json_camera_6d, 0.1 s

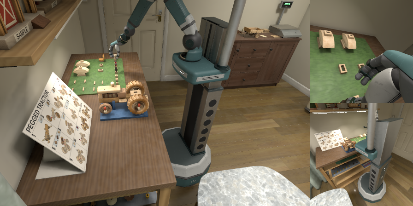R -298 -346 1405, -15 87 47, -79 -39 48, 36, tips 15 21 124, 24 72 125, 6 73 126. Base. Camera 1560, 4 -80 -59
{"arm": {"position": [-0.298, -0.346, 1.405], "rotation": [-0.596, 0.300, -0.745, -0.790, -0.388, 0.476], "gripper": 0.036, "thumb": [0.015, 0.021, 0.124], "index": [0.024, 0.072, 0.125], "middle": [0.006, 0.073, 0.126]}, "base": [0.000, 0.000, 0.000]}

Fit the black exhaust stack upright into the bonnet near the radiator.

{"arm": {"position": [-0.298, -0.335, 1.418], "rotation": [-0.599, 0.301, -0.742, -0.786, -0.396, 0.475], "gripper": 0.037, "thumb": [0.015, 0.021, 0.124], "index": [0.024, 0.072, 0.125], "middle": [0.006, 0.073, 0.125]}, "base": [0.000, 0.000, 0.000]}
